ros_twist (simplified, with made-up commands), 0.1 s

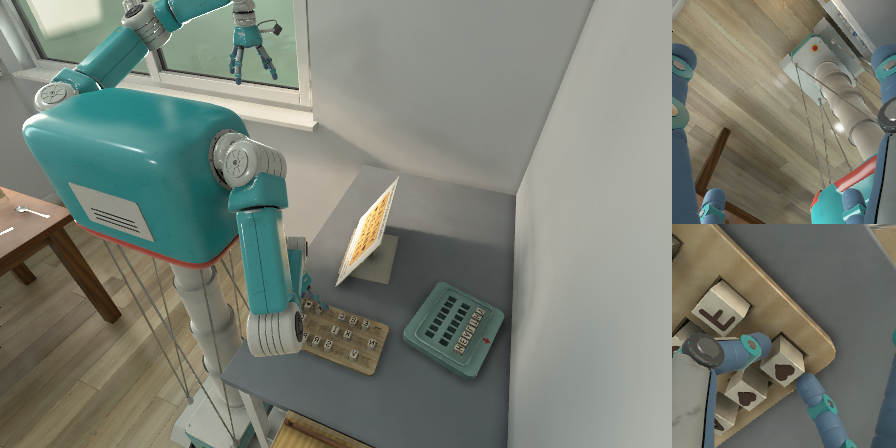R 90 -291 30, -1 1 -100, 100 1 -1, 28, tips 0 -20 123, 95 0 110, 0 21 124, -93 0 111. L 418 -16 568, 0 0 -100, 0 -100 0, 126, tips 0 73 123, 73 0 123, 0 -73 123, -73 0 123. Base. Camera -476 -656 894, 70 30 -65, 39 -92 0

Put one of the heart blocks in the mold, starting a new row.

right_twist: {linear: {x: 0.000, y: 0.000, z: 0.000}, angular: {x: 0.00, y: 0.00, z: 0.00}}
right_gripper: {position: 0.018}
right_thumb: {thumb_x: 0.000, thumb_y: 0.010, thumb_z: 0.000}
right_index: {index_x: 0.000, index_y: 0.000, index_z: 0.000}
right_middle: {middle_x: 0.000, middle_y: -0.010, middle_z: 0.000}
right_ring: {ring_x: 0.000, ring_y: 0.000, ring_z: 0.000}
left_twist: {linear: {x: 0.000, y: 0.000, z: 0.000}, angular: {x: 0.00, y: 0.00, z: 0.00}}
left_gripper: {position: 0.126}
left_thumb: {thumb_x: 0.000, thumb_y: 0.000, thumb_z: 0.000}
left_index: {index_x: 0.000, index_y: 0.000, index_z: 0.000}
left_middle: {middle_x: 0.000, middle_y: 0.000, middle_z: 0.000}
left_ring: {ring_x: 0.000, ring_y: 0.000, ring_z: 0.000}
cmd_vel: {linear: {x: 0.000, y: 0.000}, angular: {z: 0.00}}
